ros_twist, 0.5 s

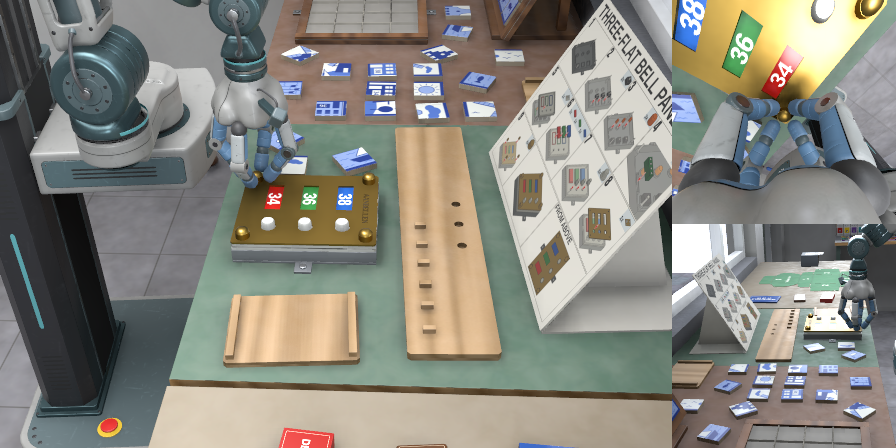R 263 -192 55, 0 0 -100, -96 29 0, 23, tips 0 -21 157, 21 0 157, 0 21 157, -21 0 157. Base. Camera 381 -1247 725, 0 81 -59, 100 -2 -3

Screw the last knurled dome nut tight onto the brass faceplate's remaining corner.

twist: {linear: {x: 0.000, y: 0.000, z: -0.003}, angular: {x: 0.00, y: 0.00, z: -0.45}}
gripper: {position: 0.014}
thumb: {thumb_x: 0.000, thumb_y: 0.007, thumb_z: -0.001}
index: {index_x: -0.009, index_y: 0.000, index_z: -0.002}
middle: {middle_x: 0.000, middle_y: -0.008, middle_z: -0.002}
ring: {ring_x: 0.009, ring_y: 0.000, ring_z: -0.002}
cmd_vel: {linear: {x: 0.000, y: 0.000}, angular: {z: 0.000}}
